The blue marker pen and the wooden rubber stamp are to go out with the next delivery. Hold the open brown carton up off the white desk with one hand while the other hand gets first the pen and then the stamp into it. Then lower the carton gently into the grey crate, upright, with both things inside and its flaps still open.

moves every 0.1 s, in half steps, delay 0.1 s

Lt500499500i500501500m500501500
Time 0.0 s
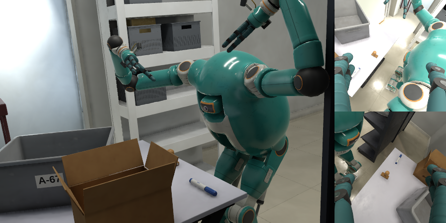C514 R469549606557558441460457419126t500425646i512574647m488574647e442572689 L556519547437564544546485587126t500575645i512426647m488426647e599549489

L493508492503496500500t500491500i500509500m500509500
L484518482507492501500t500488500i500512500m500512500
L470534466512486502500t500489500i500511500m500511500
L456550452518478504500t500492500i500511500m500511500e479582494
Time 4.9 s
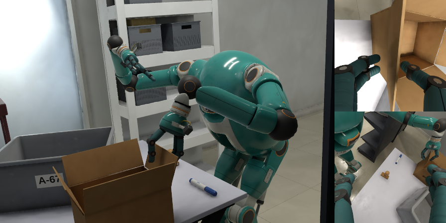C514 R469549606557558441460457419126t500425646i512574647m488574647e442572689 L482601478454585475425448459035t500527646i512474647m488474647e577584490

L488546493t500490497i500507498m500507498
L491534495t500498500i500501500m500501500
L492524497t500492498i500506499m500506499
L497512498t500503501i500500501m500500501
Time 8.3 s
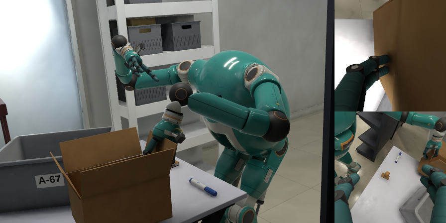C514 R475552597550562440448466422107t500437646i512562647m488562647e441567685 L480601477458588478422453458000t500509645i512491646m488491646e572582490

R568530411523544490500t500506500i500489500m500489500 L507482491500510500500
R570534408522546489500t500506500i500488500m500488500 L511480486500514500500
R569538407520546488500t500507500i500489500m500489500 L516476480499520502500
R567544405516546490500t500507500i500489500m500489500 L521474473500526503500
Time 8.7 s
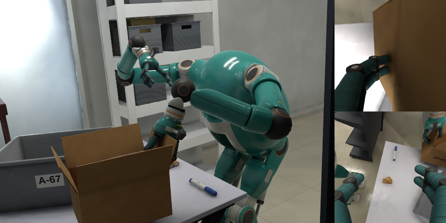C514 R490559578535570438423484438086t500445646i512548647m488548647e438557666 L482597474457588481419453466000t500509645i512491646m488491646e575579489

R563550407515546491500t500508500i500488500m500488500 L526472470502530501500
R557554412511538493500t500508500i500488500m500488500 L530470465500536500500
R547558418504530495500t500509500i500488500m500488500 L534468460499540502500e517482495
R538562426500518497500t500509500i500494500m500494500 L535468459499542502500e508484496
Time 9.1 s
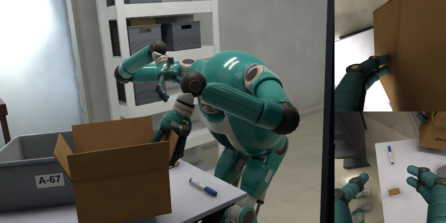C514 R502570558520575437407494463063t500454646i512534647m488534647e442554642 L488591467453588493413453487000t500509645i512491646m488491646e579575487

R532566431498508499500t500510500i500495500m500495500 L535470459500542500500
R523570432496500502500t500512500i500496500m500496500 L531470464500544500500
R519574434493494505500t500512500 L530472468499544502500
R515582436491484508500t500508498i500492498m500492498 L530474475499542502500
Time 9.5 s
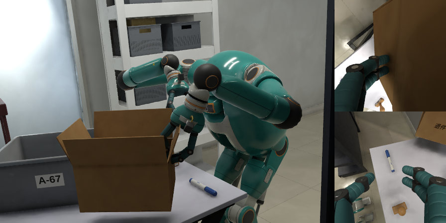C514 R509585543517574435406493467044t500467646i512528647m488528647e447563630 L495584459454588509413453515000t500509645i512491646m488491646e579569487

R514590434488478508500t500503500i500499500m500499500 L526476483500542500500
R509596433487474510500t500501500 L523478493500542500500e487460497
R507596437485472509500e522556485 L520480503500542500500e494454498
R508594442487476507500t500501500i500501500m500501500e524550486 L520480513500542500500e496460499
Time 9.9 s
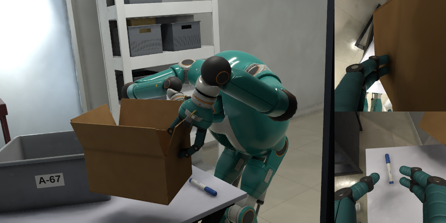C514 R511605528524570432413484453036t500472646i512525647m488525647e452577625 L501579457459588523422453542000t500509645i512491646m488491646e576561486

R507590449489480507500e526548483 L513482526500542503500e497468500
R507578459492486507500e525542484 L510488536502538501500e503478500
R506562469493492505500e521532486 L507492539500530500500e506484499
R505544481496496502500 L503496538500524500500e508486499
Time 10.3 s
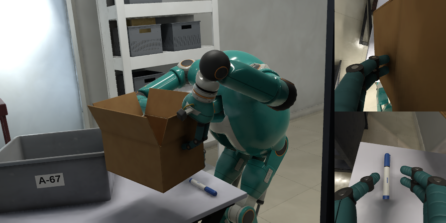C514 R513623517530566431421476443036t500473646i512526647m488526647e457585621 L504576463467588534438453563000t500509645i512491646m488491646e576556487

R503530490 L501498531502516501500e507488498
R501516496 L499498517502508501500e506490499
R501504498 Le504496501
hold
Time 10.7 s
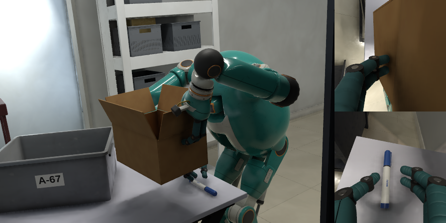C514 R514629515530565431422475442036t500473646i512526647m488526647e459587620 L504576468471588537445453569000t500509645i512491646m488491646e578554487

hold
R500500500
R501504498500498500500t500504499i500497499m500497499
R504508498t500502500i500498500m500498500
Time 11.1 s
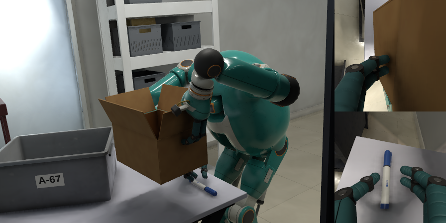C514 R514629515531565431422475442036t500473645i512526647m488526647e459587620 L504576468471588537445453569000t500509645i512491646m488491646e577554487

R505508497t500503499i500497499m500497499
R505508497t500499500i500501500m500501500
R504508498t500500501i500500501m500500501
R504510498500498500500
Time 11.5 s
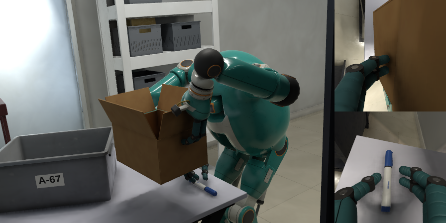C514 R515631514531565431423475442032t500475645i512524646m488524646e460589620 L504576468471588537445453569000t500509645i512491646m488491646e577554487

R504510498
R504510498
R503510500
R501510498t500500499
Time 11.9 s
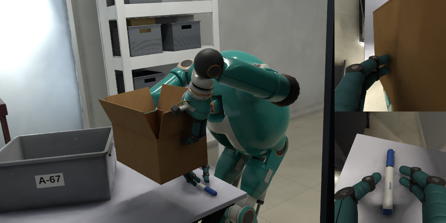C514 R516633514532565431423475441032t500475646i512524647m488524647e461590619 L504576468471588537445453569000t500509645i512491646m488491646e577554487

R501510498
R502510501 Lt500484492
R500510500
R500512500
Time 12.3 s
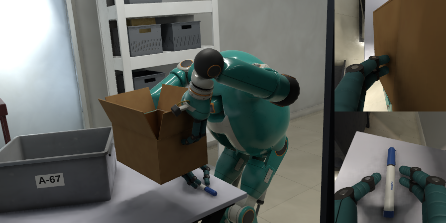C514 R516635514532565431423475441032t500475645i512524647m488524647e462591619 L504576468471588537445453569000t500509645i512491646m488491646e577554487

R500500500
Rt500499501
Rt500498501
Rt500499501
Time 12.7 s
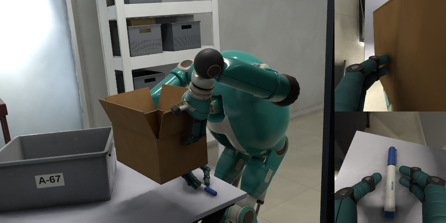C514 R516635514532565431423475441031t500476645i512524647m488524647e462591619 L504576468471588537445453569000t500509645i512491646m488491646e577554487

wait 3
Rt500504500i500495499m500495499
Rt500505500i500494500m500494500
Rt500505500i500494500m500494500
R500500500t500505500i500495500m500495500
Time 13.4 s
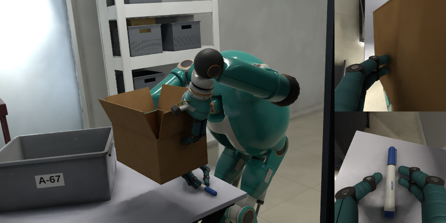C514 R516635514532565431423475441024t500479646i512520647m488520647e462591619 L504576468471588537445453569000t500509645i512491646m488491646e577554487

Rt500505500i500494500m500494500
Rt500505500i500494500m500494500
Rt500505500i500494500m500494500
Rt500505500i500494500m500494500
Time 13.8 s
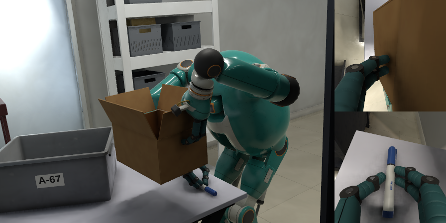C514 R516635514532565431423475441012t500484646i512514647m488514647e462591619 L504576468471588537445453569000t500509645i512491646m488491646e577554487

Rt500500499i500494500m500499500
Ri500494500m500499499
R500500500t500503499i500499499m500495498
Rt500507498i500498498m500493497
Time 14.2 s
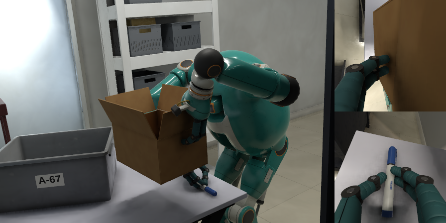C514 R516635514532565431423475441009t500484645i512507647m488514648e462591619 L504576468471588537445453569000t500509645i512491646m488491646e577554487

Rt500511497i500496497m500491497
Rt500512496i500494497m500489496
Rt500510496
R500494500i500497499m500488496
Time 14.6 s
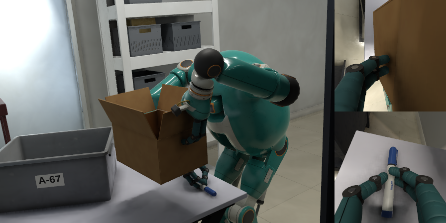C514 R516635514532565431423475441003t500488645i512503644m488514648e462591619 L504576468471588537445453569000t500509645i512491646m488491646e577554487

R500488500
R500480500m500487495
R500474500
R500468500
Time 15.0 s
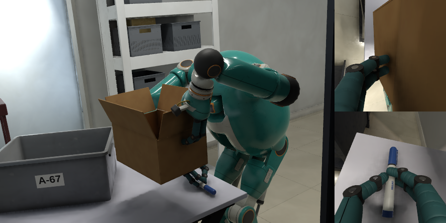C514 R516632514532565431423475441002t500489645i512501644m488514648e461589619 L504576468471588537445453569000t500509645i512491646m488491646e577554487

R500466500
R500478500
R500492500
hold
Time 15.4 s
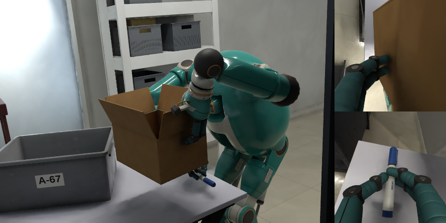C514 R516626514532565431423475441002t500489645i512501644m488514648e460587619 L504576468471588537445453569000t500509645i512491646m488491646e577554487

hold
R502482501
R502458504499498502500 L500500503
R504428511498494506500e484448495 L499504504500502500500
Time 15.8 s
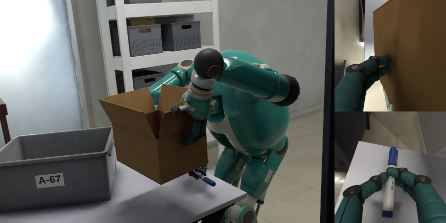C514 R516623514532565431423475441002t500489645i512501644m488514648e459585618 L504576468471588537445453569000t500509645i512491646m488491646e578554487

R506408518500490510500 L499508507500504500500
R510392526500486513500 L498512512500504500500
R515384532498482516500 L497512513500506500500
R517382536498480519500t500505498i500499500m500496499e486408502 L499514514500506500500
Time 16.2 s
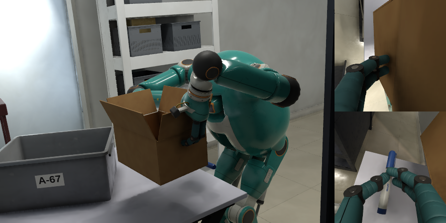C514 R518602519532567433431468435000t500493643i512502644m488504644e455568618 L504578470472589537447454571000t500509645i512491646m488491646e578555486

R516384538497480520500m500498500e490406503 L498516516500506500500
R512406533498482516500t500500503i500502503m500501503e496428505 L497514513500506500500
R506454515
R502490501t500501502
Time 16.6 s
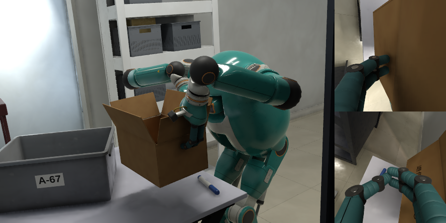C514 R521580526532570436445458427000t500493645i512504646m488504646e454553619 L504581473475589537450455574000t500509645i512491646m488491646e579556486

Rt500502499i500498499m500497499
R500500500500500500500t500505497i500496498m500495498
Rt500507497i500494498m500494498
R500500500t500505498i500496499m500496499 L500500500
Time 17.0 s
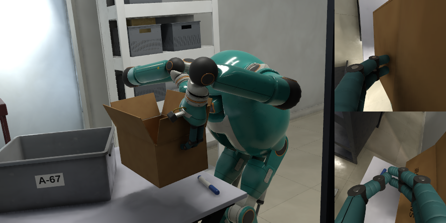C514 R521580526532570436445459427000t500494645i512503646m488503646e454554619 L503581473475589537450455574000t500509645i512491646m488491646e579556486

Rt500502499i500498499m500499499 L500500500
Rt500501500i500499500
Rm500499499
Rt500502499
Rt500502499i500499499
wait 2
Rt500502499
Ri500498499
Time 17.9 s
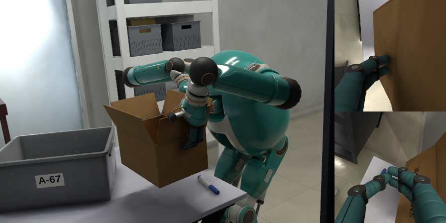C514 R521580526532570436445459427000t500494645i512503646m488503646e454554619 L504581473475589537450455574000t500509645i512492646m488492646e579556486

hold
hold
hold
Lt500485493i500515493m500515493
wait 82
R501514498504506498500
R501534496508512496500t500499500i500502500m500502500
R502556491511520493500t500489501i500512501m500511501
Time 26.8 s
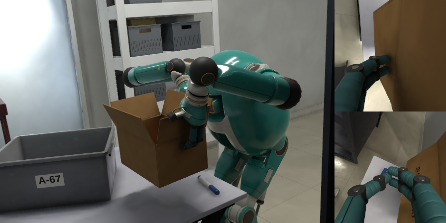C514 R521584526531571437442462428000t500494645i512504646m488504646e454555618 L504581473475589537450455574000t500509645i512492646m488492646e579556486

R500572487513528493500t500481500i500519500m500519500
R500584484512534489500t500481500i500520500m500520500
R498592486508536486500e516556487
R497600488503528487500e510564497
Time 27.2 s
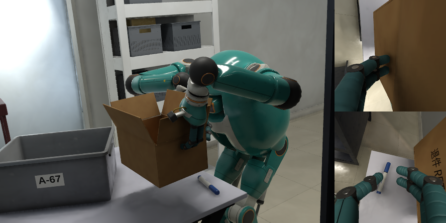C514 R521602523521575437423474442031t500475646i512523646m488523646e458565614 L504581473475589537450455574000t500509645i512492646m488492646e579556486

R496604489497520490500e509574505
R499598489497512495500e512572507
R503582487498506496500e516558502
R503560487e514540501
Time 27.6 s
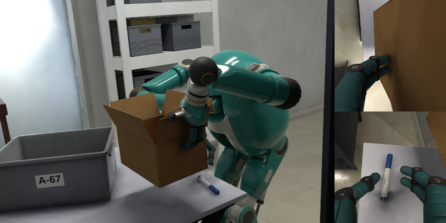C514 R521623520519573434416477451036t500473645i512526646m488526646e461580615 L503581473475589537450455574000t500509645i512492646m488492646e579556486

R503542490e511526499
R501520496e506512499
R500506500e500504500
hold
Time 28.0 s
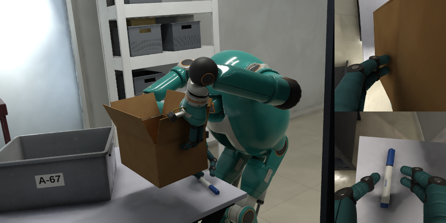C514 R521629518519573434416478451036t500473645i512526646m488526646e462583614 L503581473475589537450455574000t500509645i512492646m488492646e579556486

hold
R501500498
R501504498498500499500t500504499i500498500m500498500
R502508497t500502500
R502510497t500503500m500498500
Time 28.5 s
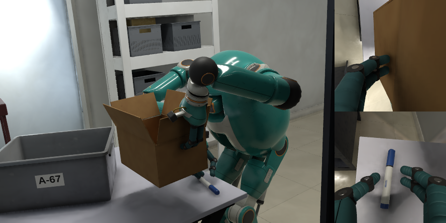C514 R521629518519572434416478451034t500475645i512525646m488525646e462584614 L504581473475589537450455574000t500509645i512492646m488492646e579556486

R504508495t500499500i500501500m500501500
R501508496t500499500i500499500m500499500
R501510496t500499500
R502510497i500499500m500499500
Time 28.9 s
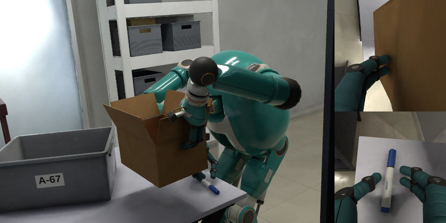C514 R522631517519572434416478451033t500475645i512524646m488524646e464585614 L504581473475589537450455574000t500509645i512492646m488492646e579556486

R501510498
R501510498
R501510498
R501510498
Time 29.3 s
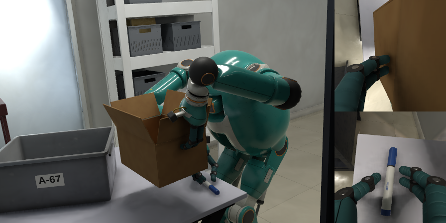C514 R522633517519572434416478451032t500475645i512524646m488524646e464587614 L503581473475589537450455574000t500509645i512492646m488492646e579556486

R500510500
R500510500
R500510500
R500500500
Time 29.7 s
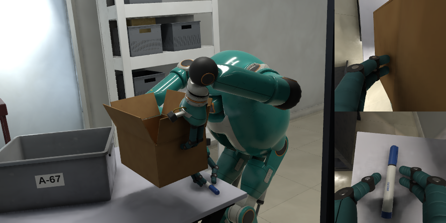C514 R522635516520572433416478451031t500476645i512524646m488524646e465588614 L504581473475589537450455574000t500509645i512492646m488492646e579556486

Rt500499501
hold
Rt500499501
hold
R500500500
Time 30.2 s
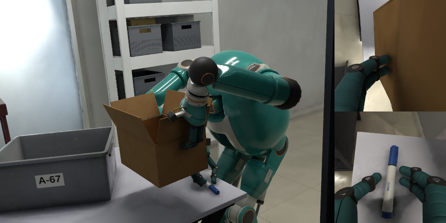C514 R522635516519572434416478451031t500475646i512524646m488524646e465588614 L503581473475589537450455574000t500509645i512492646m488492646e579556486

hold
R500500500499500502500
Rt500505500i500496500m500496500
hold
Rt500506499i500496500m500496500
Rt500506500i500496500m500496500
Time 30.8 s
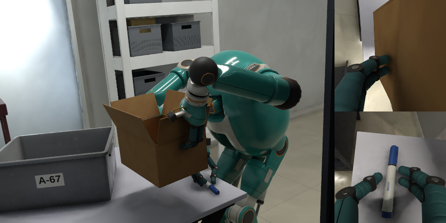C514 R522635516519572433416477451024t500479646i512521646m488521646e465588614 L503581473475589537450455574000t500509645i512492646m488492646e579556486

Rt500505500i500496500m500496500
Rt500504500i500496500m500496500
Rt500505500i500496500m500496500
Rt500505500i500496500m500496500
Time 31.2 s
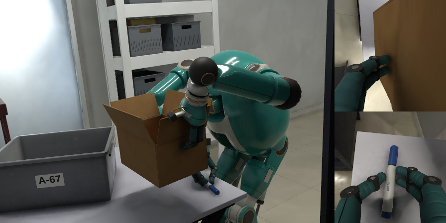C514 R522635516519572433416477451014t500485645i512516646m488516646e465588614 L503581473475589537450455574000t500509645i512492646m488492646e579556486

Rt500505500i500496500m500496500
Rt500499500i500496500m500501500
Ri500496501
Ri500496500m500500499
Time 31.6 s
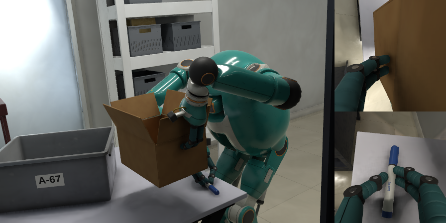C514 R522635516519572433416477451010t500487646i512512646m488516647e465588614 L503581473475589537450455574000t500509645i512492646m488492646e579556486

Ri500495500
Ri500494500
Rt500502499i500499499
Rt500505498i500497498m500497499
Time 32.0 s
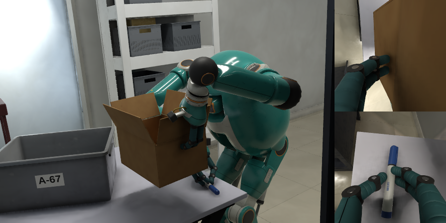C514 R522635516519572433416477451009t500486646i512508647m488516646e465588614 L503581473475589537450455574000t500509645i512492646m488492646e579556486

R500500500t500507498i500497498
R500496500m500497499
R500488500m500497499
R500480500i500497499m500495499
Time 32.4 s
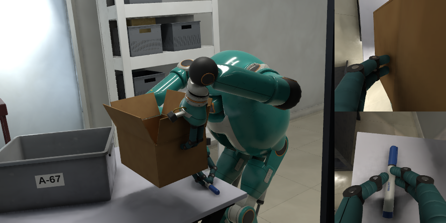C514 R522634516519572433416477451003t500490644i512506646m488515646e464587614 L504581473475589537450455574000t500509645i512492646m488492646e579556486

R500472500t500503498i500497499
R500466500t500504499i500496499m500496500
R500468500t500501502i500499502m500499502
R500482500m500498502
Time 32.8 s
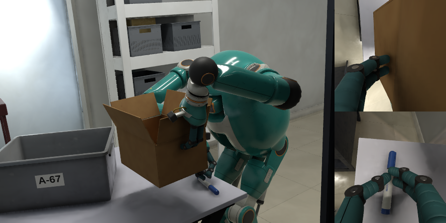C514 R522628516519572433416477451000t500494643i512504645m488510645e463584613 L503581473475589537450455574000t500509645i512492646m488492646e579556486

R500496500t500501502i500500501m500497501
Rm500495500
R500500500t500502499i500498499m500498499
Rt500505497i500496498m500497498
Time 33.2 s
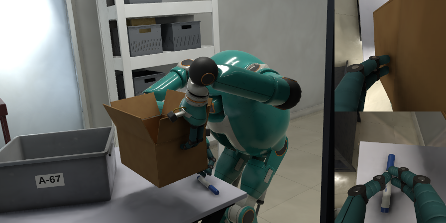C514 R522626516519572433416477451000t500494646i512505647m488507647e463584613 L503581473475589537450455574000t500509645i512492646m488492646e579556486

Rt500507497i500494498m500496498
Rt500509495i500492496m500494497
Rt500504498i500497498m500498499
Rt500491500i500509499m500509500
Rt500480501i500518500m500517501
Rt500480501i500519500m500518501
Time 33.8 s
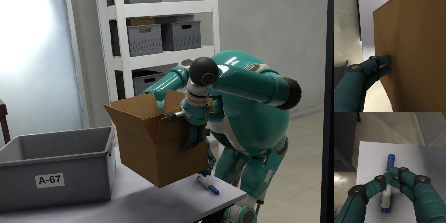C514 R522626516519572433416477451000t500493644i512507646m488509645e463584613 L503581473475589537450455574000t500509645i512492646m488492646e579556486

Rt500486501i500514501m500512501
hold
hold
hold
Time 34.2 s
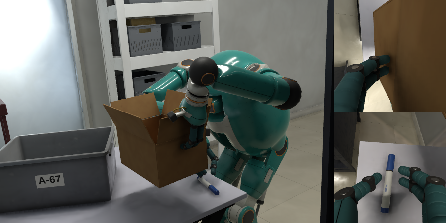C514 R522626516519572433416477451031t500475646i512523647m488523646e463584613 L503581473475589537450455574000t500509645i512492646m488492646e579556486

R501504498
R501508498
R501510498499500502500
R501510496
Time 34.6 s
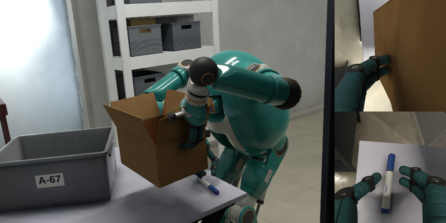C514 R522628516519572433416476451031t500475646i512524647m488523646e464585613 L503581473475589537450455574000t500509645i512492646m488492646e579556486

R501510496
R501510496500498503500
R501510498
R501510498
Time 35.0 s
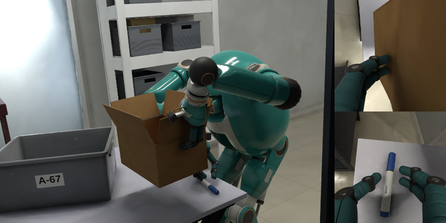C514 R522630515518572433417475451031t500475646i512524647m488523646e465585613 L503581473475589537450455574000t500509645i512492646m488492646e579556486

R500510497
R500510497
R501512498
R500512500
